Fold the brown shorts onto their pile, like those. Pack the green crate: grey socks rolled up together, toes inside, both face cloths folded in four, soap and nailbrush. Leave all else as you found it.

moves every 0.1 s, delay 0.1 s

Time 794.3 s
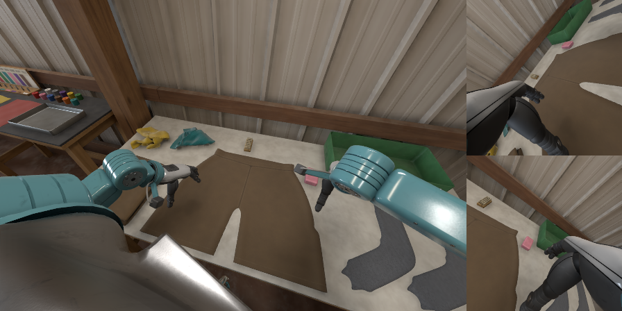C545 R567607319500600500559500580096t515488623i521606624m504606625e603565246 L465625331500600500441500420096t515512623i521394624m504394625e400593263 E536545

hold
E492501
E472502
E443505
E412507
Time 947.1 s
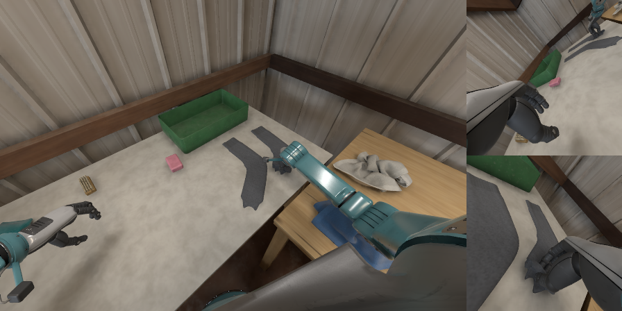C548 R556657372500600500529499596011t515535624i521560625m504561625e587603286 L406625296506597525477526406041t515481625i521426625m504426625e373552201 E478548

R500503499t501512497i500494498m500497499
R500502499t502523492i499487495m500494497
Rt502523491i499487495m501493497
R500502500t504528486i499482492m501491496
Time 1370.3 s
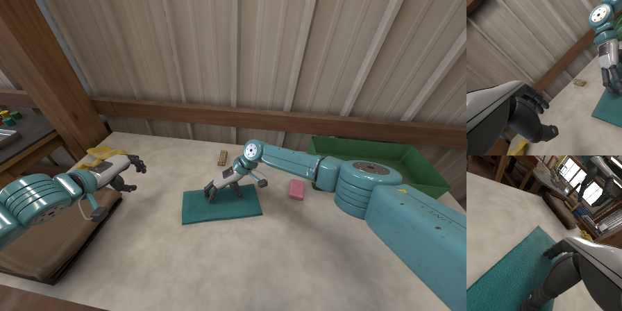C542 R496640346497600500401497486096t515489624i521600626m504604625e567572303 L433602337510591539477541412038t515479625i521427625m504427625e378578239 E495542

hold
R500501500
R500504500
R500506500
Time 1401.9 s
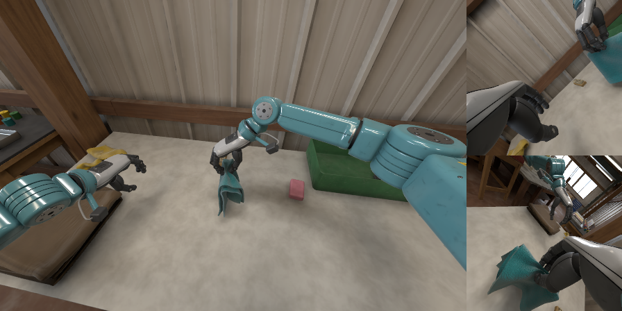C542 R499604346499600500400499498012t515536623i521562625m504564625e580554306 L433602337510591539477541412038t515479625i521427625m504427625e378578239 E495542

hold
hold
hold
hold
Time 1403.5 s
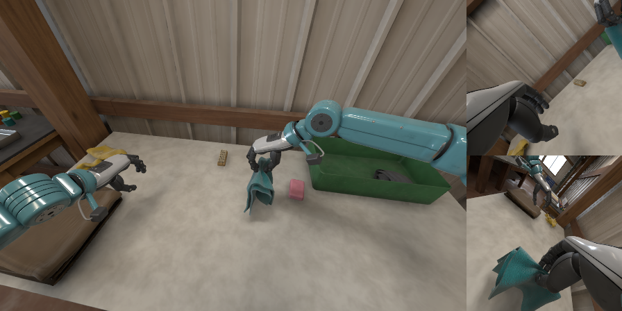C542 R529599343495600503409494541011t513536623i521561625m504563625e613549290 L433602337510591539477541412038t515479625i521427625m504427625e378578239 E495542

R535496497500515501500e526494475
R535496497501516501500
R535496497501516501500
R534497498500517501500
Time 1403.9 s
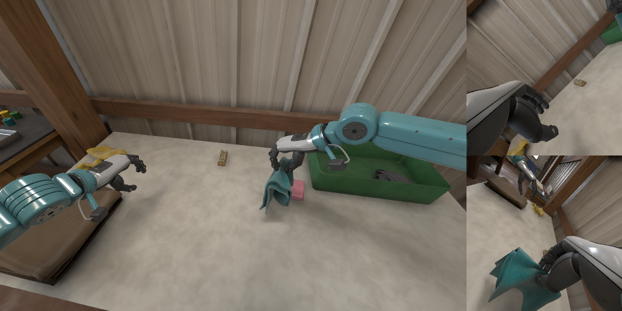C542 R543597342494600505420492560011t513536623i521561625m504563625e624547280 L433602337510591539477541412038t515479625i521427625m504427625e378578239 E495542

R533499499500517500500
R532500500500516500500i500494498
R532501501500516500500
R532501501500517500500
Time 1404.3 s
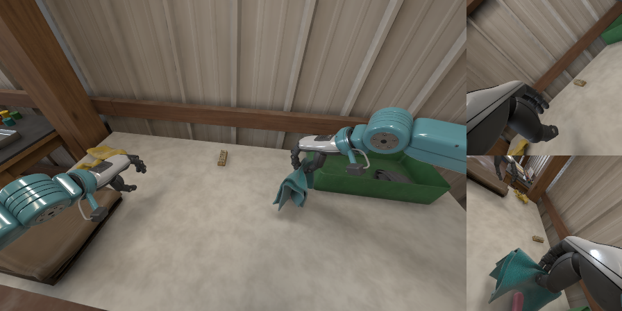C542 R557597341494600507437491577011t513536623i521561624m504563625e630546270 L433602337510591539477541412038t515479625i521427625m504427625e378578239 E495542

R531501501500517500500
R531501501500517500500
R531501502501517500500
R530501502501517500500
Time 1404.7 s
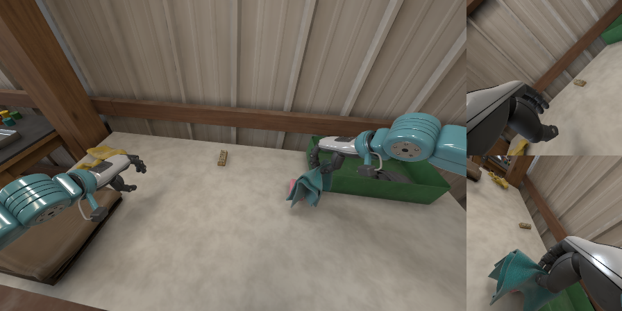C542 R571597342496600508458491590010t512536623i521560624m504563625e633546263 L433602337510591539477541412038t515479625i521427625m504427625e378578239 E495542

R530502501500516500500
R531502501500516500500
R531501501500517499500
R531501501500517499500
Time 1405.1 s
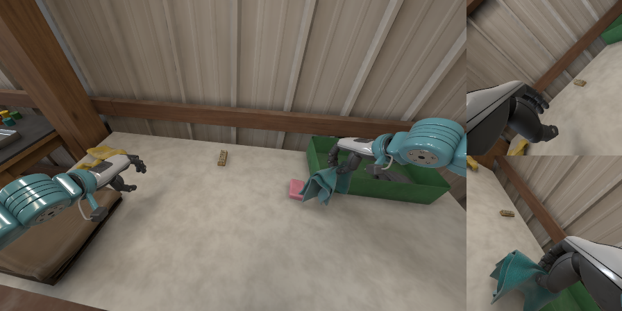C542 R583598343498599510480490598010t512537623i521560624m504563625e636546257 L433602337510591539477541412038t515479625i521427625m504427625e378578239 E495542

R530501502500517500500
R530501502500516500500t504508498
R528501501501515500500
R524501501501513500500
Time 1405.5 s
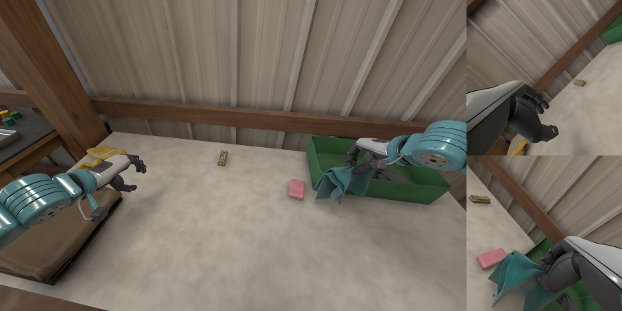C542 R596598343500600510504490599010t512537623i521560624m504563625e637545253 L433602337510591539477541412038t515479625i521427625m504427625e378578239 E495542

R517501501500510500500
R510501501500506499500t504509498i499494499m500497499
R504501500
R501500499500501500500i499493498
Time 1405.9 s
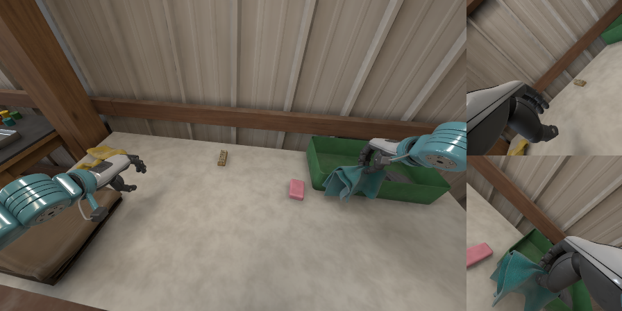C542 R603599344502599511516489598009t512537623i521560625m504563625e637545252 L433602337510591539477541412038t515479625i521427625m504427625e378578239 E495542

Rt504510497m500496499
Ri500493498
hold
hold
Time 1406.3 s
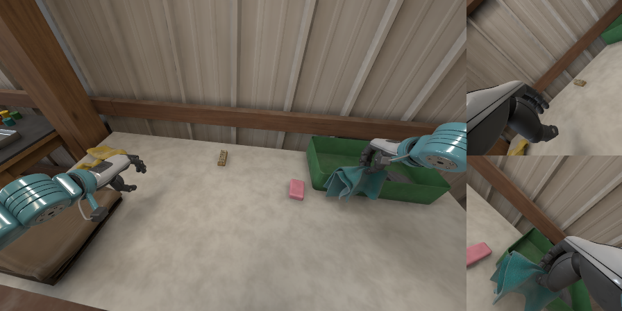C542 R603599343502599510517489598009t512537623i521560625m504562625e637545252 L433602337510591539477541412038t515479625i521427625m504427625e378578239 E495542

Ri499492498 L500499500
R500499500
Rm500496499e500504500 L500499500e497502503
R500499500t504511497e501509499 Le496505504
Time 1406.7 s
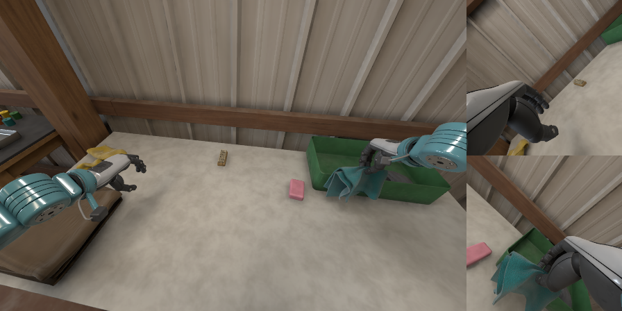C542 R603598343502599511517489598009t512537623i521559625m504562625e637545252 L433602337510591539477541412038t515479625i521427625m504427625e378578239 E495542

Re501513499 Le496508505
Rm501496498e501515499 Le496509506
Rt504512496i500492497e501517500 Le495510507
Re501518500 Le495511507
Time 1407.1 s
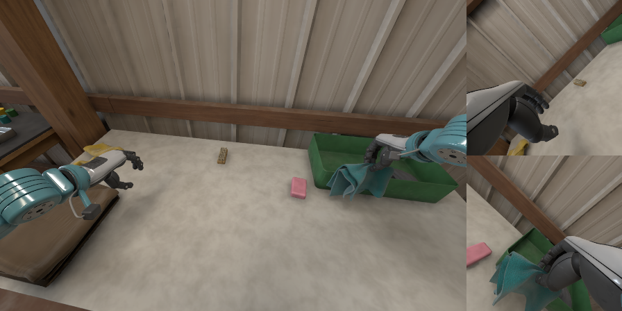C542 R603591341502599511517489598009t512537624i521559625m504561625e638544249 L433595334510591539477541412038t515479625i521427625m504427625e376574239 E495542

Rm500496499e501517501 Le496511507
Ri499492497e500516501 Le496510507
Re500515501 L500500500e497509506
R500501501e500512501 Le498508505
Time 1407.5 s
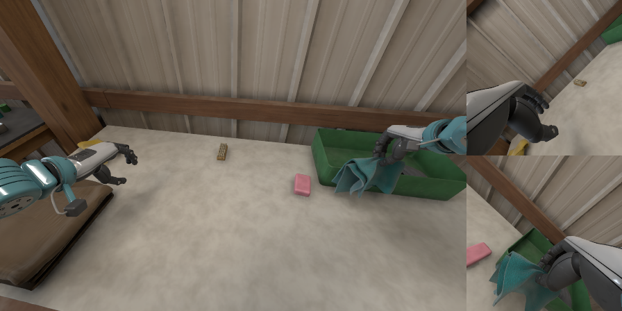C542 R603583337502599510517489598008t512537624i522559625m504561625e638543246 L434586331510591539477541412038t515479625i521427625m504427625e375570238 E495542

Re500509501 L500501500e499506504
hold
hold
L500500500
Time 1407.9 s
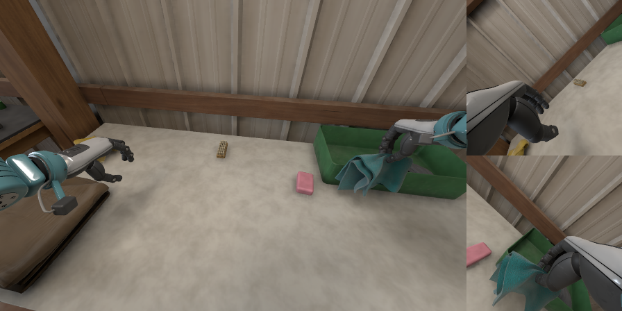C542 R603579336502599511517489598008t512537624i521559625m504561625e638542245 L434583329510591539477541412038t515479625i521427625m504427625e375569237 E495542

hold
R500501500
hold
hold
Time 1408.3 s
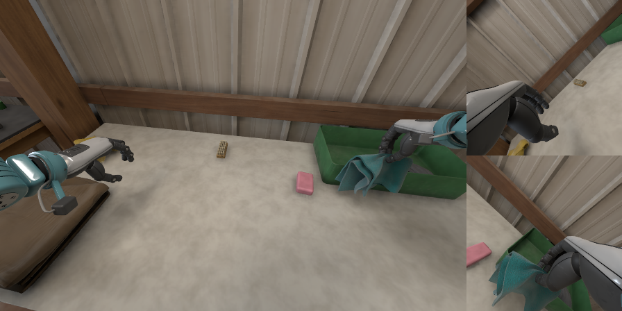C542 R603580336502599510517489598008t512537624i521559625m504561625e638542245 L434583329510591539477541412038t515479625i521427625m504427625e375569237 E495542

hold
E499500
E484498
E455495
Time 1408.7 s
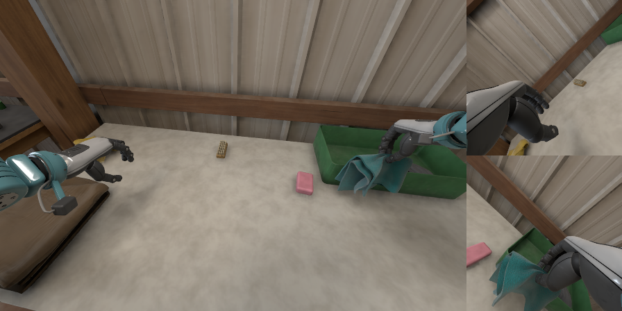C542 R602580337502599510515489598008t512537624i521559625m504561625e638542247 L432583328510591540478541411038t515479625i521427625m504427625e375569236 E494542

E422492
E397489
E388488
E400489
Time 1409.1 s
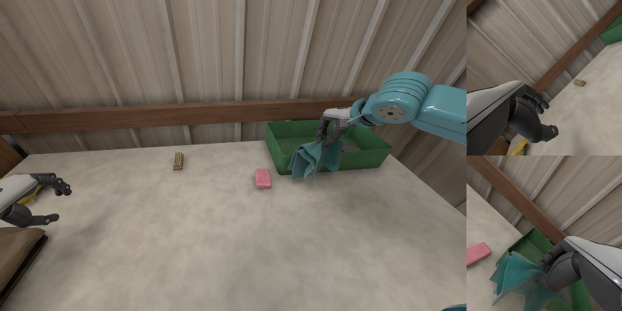C540 R563581363498599510483489598008t512537624i521559625m504561625e625543288 L405584300497591541507541409038t515479625i521427625m504427625e379569194 E476540

E429492
hold
hold
hold
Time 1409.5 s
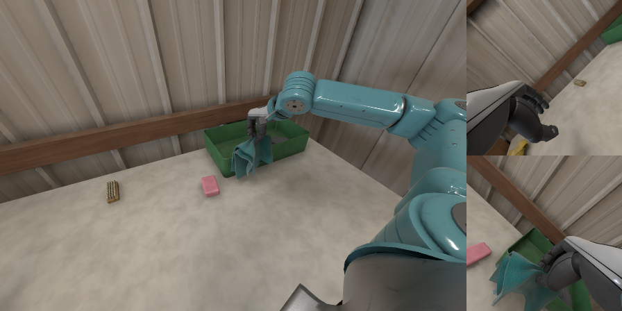C538 R519581374495599509455489589008t512537624i521559625m504561625e602543322 L388585267485591538534541415038t515479625i521427625m504427625e395570158 E458538

hold
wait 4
R499501502
R498502505
R497504509
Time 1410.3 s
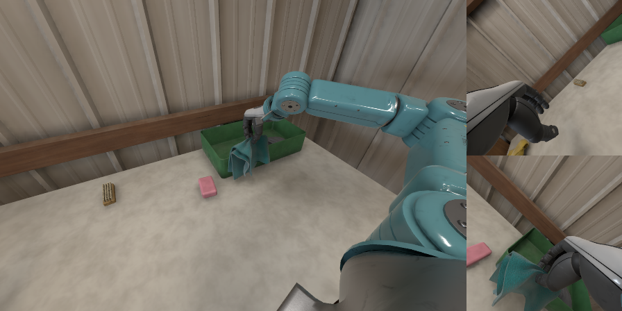C538 R518582374495599509454489588008t512537624i521559625m504561625e600544323 L387585266484591538535541415038t515479625i521427625m504427625e395570157 E458538

R496506513
R494507516499501500500
R493508518
R492509520500501499500
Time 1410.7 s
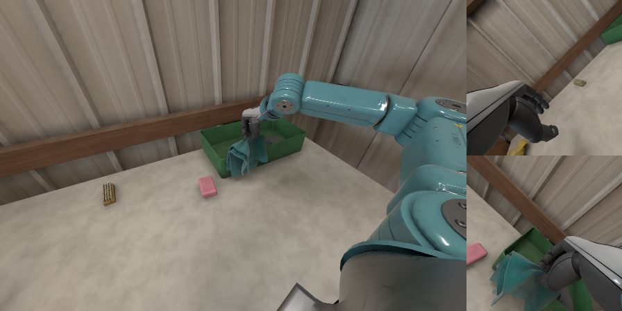C538 R516584380495600508455490589008t512537624i521559625m504561625e597544326 L387585266484591538535541415038t515479625i521427625m504427625e395570157 E458538

R493509520500501499500
R493508519500501500500
R493509519500501500500
R493511518
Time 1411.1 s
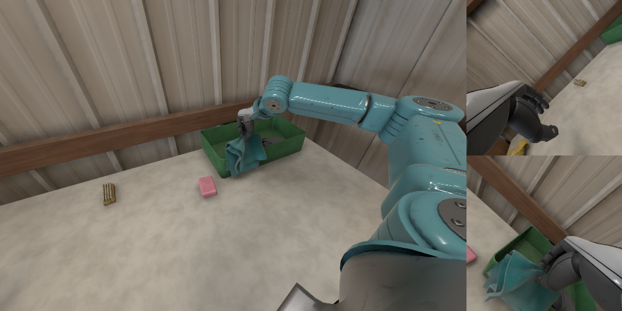C538 R513588388496600508456491589008t512537624i521559625m504561625e591545330 L387585266484591538535541415038t515479625i521427625m504427625e395570157 E458538

R493512518
R494513517
R494515515501501500500
R494517514
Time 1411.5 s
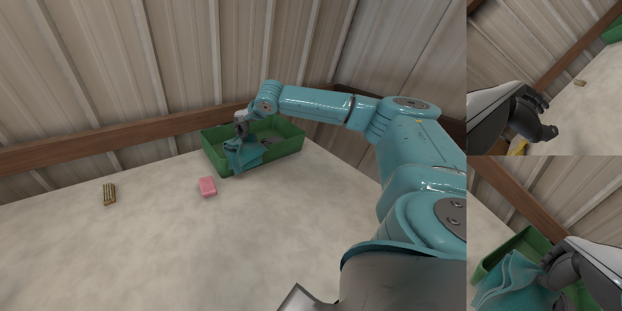C538 R511593396496600508456491589008t512537624i521559625m504561625e586546333 L387585266484591538535541415038t515479625i521427625m504427625e395570157 E458538

R494517514
R494517514501500501500
R494517513
R494517513
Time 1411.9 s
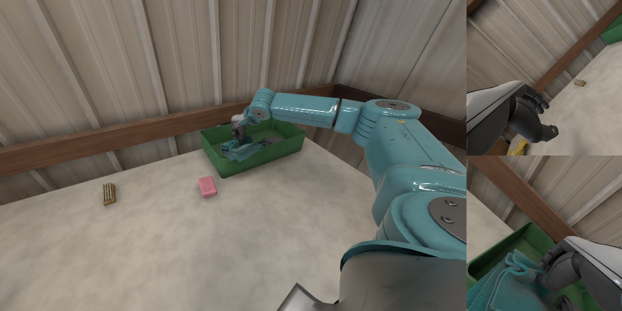C538 R508600401496600509457490590008t512537624i521559625m504561625e581549336 L387585266484591538535541415038t515479625i521427625m504427625e395570157 E458538

R494517513
R494517513501500500500
R494517513
R494516513501500501500
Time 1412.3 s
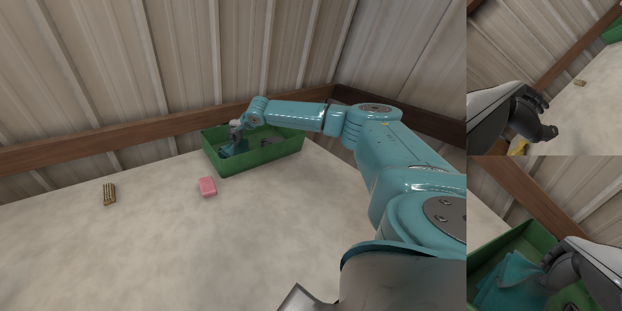C538 R505608407496599509457490589008t512537624i521559625m504561625e575552338 L387585266484591538535541415038t515479625i521427625m504427625e395570157 E458538

R494517514501500501500
R494516515
R493515515501500500500
R492512516
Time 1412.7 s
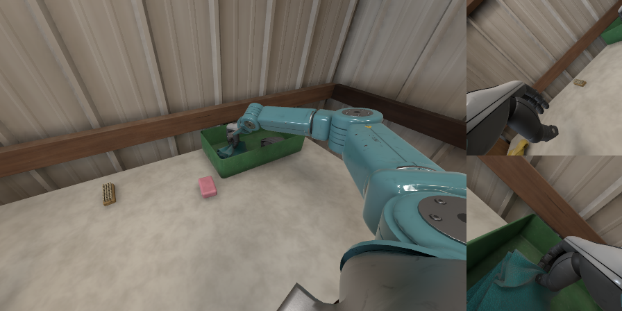C538 R503615413495599510457489589008t512537624i521559625m504561625e569555339 L387585266484591538535541415038t515479625i521427625m504427625e395570157 E458538

R491510517
R492509516
R493508514
R495505510
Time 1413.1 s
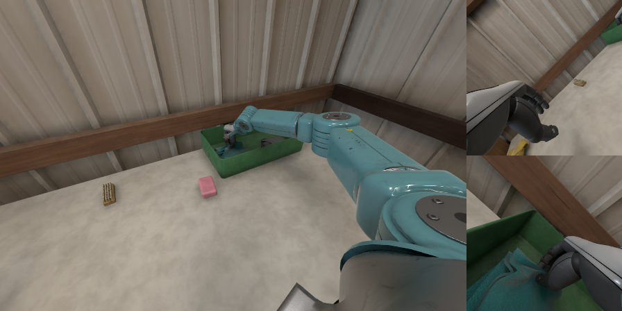C538 R499619420495599510456489589008t512537623i521559625m504561625e559558341 L387585266484591538535541415038t515479625i521427625m504427625e396570157 E458538

R497503507
hold
hold
R500501500
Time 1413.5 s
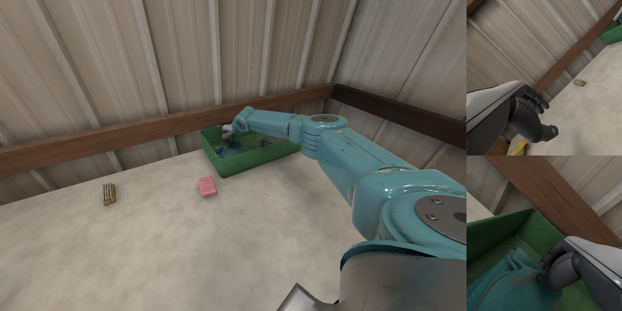C538 R498620422495599511457488589008t512537623i521559625m504561625e556559341 L387585266484591538535541415038t515479625i521427625m504427625e395570158 E458538

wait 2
Rt504510497i499493497
R501501499t503504499i499497499m500498499
Rt503495501i500503500m500502500
R501501498t503494501i500503500m500501500
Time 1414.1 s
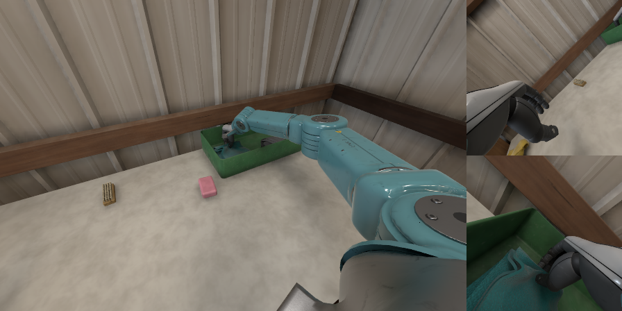C538 R498620422495599511457488589010t512536624i521560625m504562625e557559341 L387585266484591538535541415038t515479625i521427625m504427625e396570158 E458538

R501501498t503489501i500508500m500506500
R501501498t502494500i500503500m500502500
R501501498t501490500i500506500m499507500
Rt501494500i500501500m500502500
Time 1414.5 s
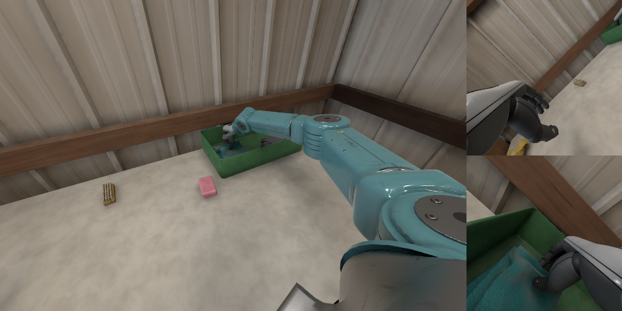C538 R499620421495599511457488589024t515528624i521566625m504566625e558559341 L387585266484591538535541415038t515479625i521427625m504427625e395570157 E458538

R501501499t501489500i500505500m500506500
R501501498t500493500i500503500m500502500
R501500498t500490500i500506500m500505500
R501500498t500492500
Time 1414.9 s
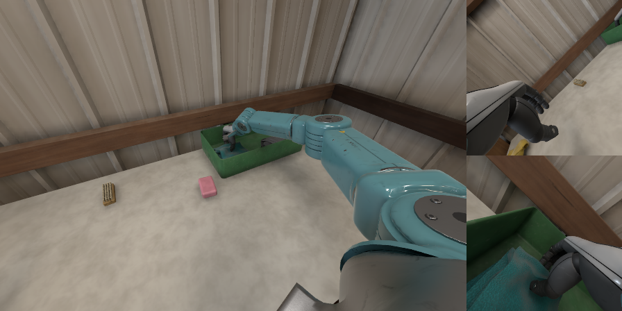C538 R499620420495599511457488589037t516519624i521571625m504572626e559559341 L387585266484591538535541415038t515479625i521427625m504427625e396570157 E458538

R501498499
R501495499t499497500
R500489499501500501500t499499500
R501483499t499501500
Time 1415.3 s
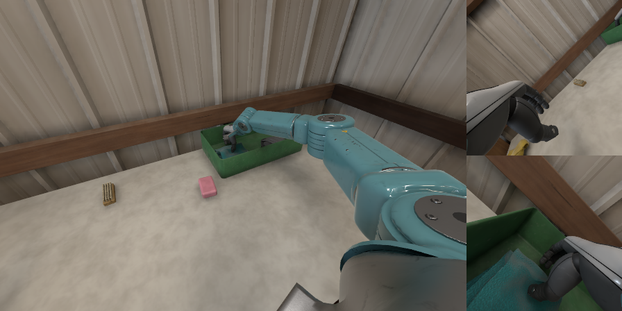C538 R500619420495599511457488589046t516513624i521575625m504575626e561558341 L387585266484591538535541415038t515479625i521427625m504427625e396570157 E458538

R502478498501501501500t500504500
R502476497t500505500
R503476495501500500500
R503476493e513487499
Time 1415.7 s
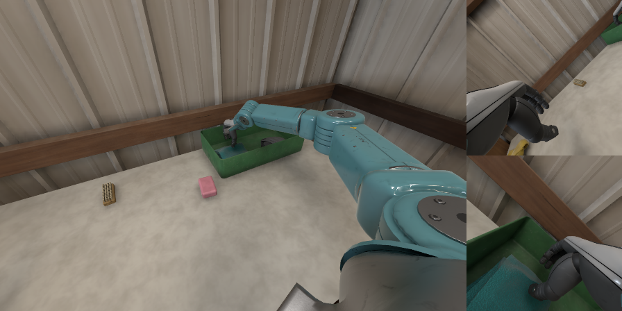C538 R500610419494599512457486589043t515517624i521575625m504575626e565554340 L387585266484591538535541415038t515479625i521427625m504427625e396570157 E458538

R504477491
R504478491t500501500
R504480492
R504482493
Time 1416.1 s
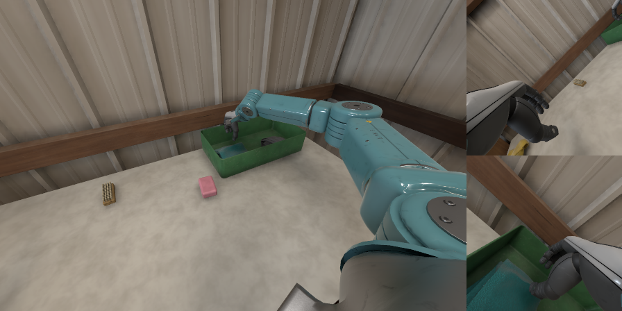C538 R502601416494599513457486589042t515518624i521575625m504575626e570550340 L388585266484591538535541415038t515479625i521427625m504427625e395570157 E458538

R502487495
R501492497
hold
hold
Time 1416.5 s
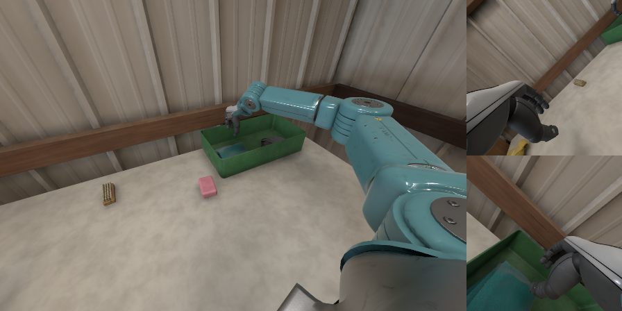C538 R503595413494599513457486589041t515518624i521575625m504575626e573548339 L388585266484591538535541415038t515479625i521427625m504427625e395570157 E458538

R500500500
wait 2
R501498496t500501500
R502495492501499501500
R503489484502497501500
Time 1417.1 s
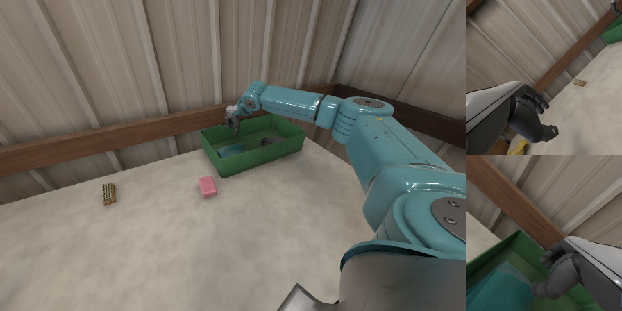C538 R503594412494599513457486589041t515519624i521575625m504575626e574548338 L388585266484591538535541415038t515479625i521427625m504427625e396570157 E458538

R504485477503496501500
R503482470503495502500
R502482466503494502500t500501500i500498500m500499500
R498487463503493503500t500503500i500497500m500498500
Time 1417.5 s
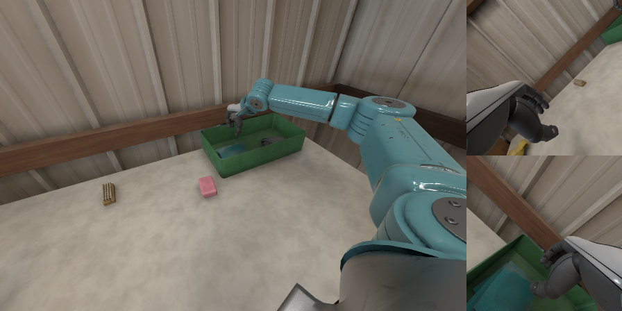C538 R504588402491598517452481586040t516519624i521575625m504575626e584546334 L388585266484591538535541415038t515479625i521427625m504427625e395570157 E458538

R493493461503492503500t500501500i500499500m500499500
R489497461503492503500
R487499461503491502500
R486501461502491502500
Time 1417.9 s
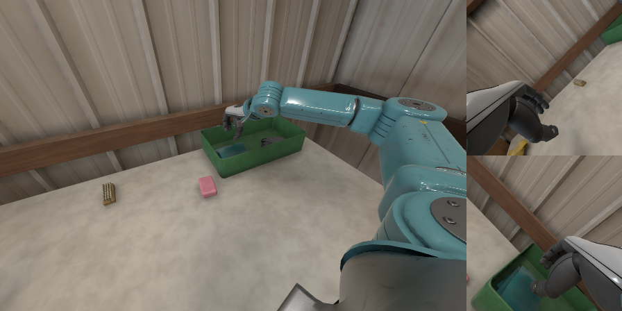C538 R501585386485597521444474579038t516521624i521573625m504573626e591546330 L388585266484591538535541415038t515479625i521427625m504427625e395570157 E458538

R486502462502491503500
R486502462502491503500
R486501462503491503500
R486501462503491503500
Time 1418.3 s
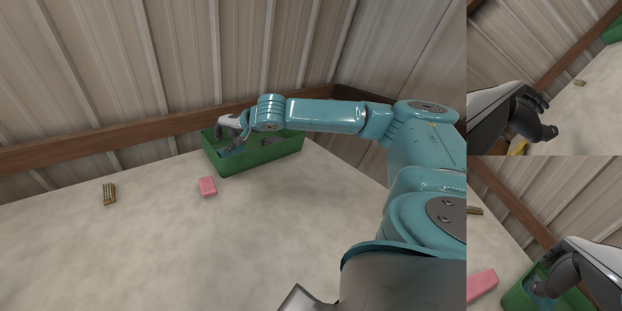C538 R495585370478595522435469570038t516520624i521573625m504573626e594546329 L388585266484591538535541415038t515479625i521427625m504427625e395570157 E458538

R486501462503491502500
R487501465502492502500
R488502470502493502500
R492501479501495502500
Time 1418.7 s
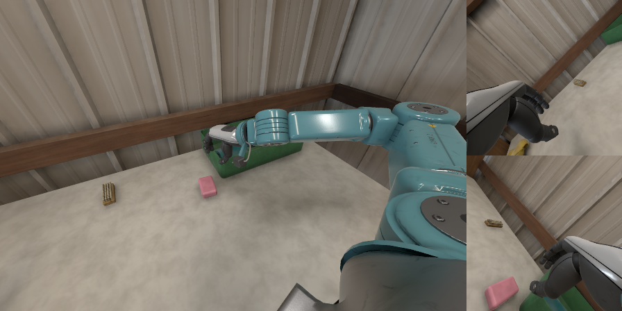C538 R489586355472593523429464560038t516520624i521573625m504573626e593547329 L388585266484591538535541415038t515479625i521427625m504427625e395570157 E458538

R495501487
R498500495500499500500
hold
R500500500
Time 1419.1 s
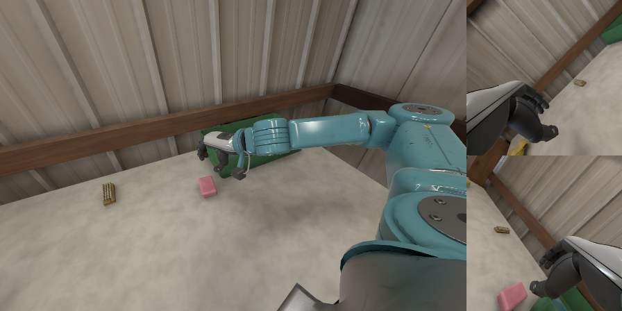C538 R487586350470593523427463557038t516520624i521573625m504573626e593548329 L388585266484591538535541415038t515479625i521427625m504427625e395570157 E458538

hold
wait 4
Re501507499
hold
Re500511499
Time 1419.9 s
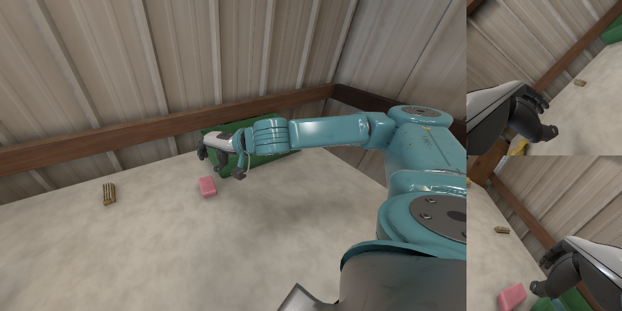C538 R487586350471593523427463557038t516520624i521573625m504573626e593550329 L387585266484591538535541415038t515479625i521427625m504427625e395570157 E458538

Re500512499
Re500511499
Re501512498
Re500513498
